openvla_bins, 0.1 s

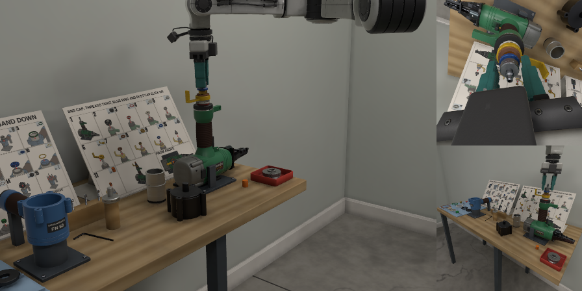R -47 -187 1501, 3 96 28, -17 28 -95, 36. Camera 555, -3 -96 -28

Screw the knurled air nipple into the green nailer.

128 128 128 128 128 128 97
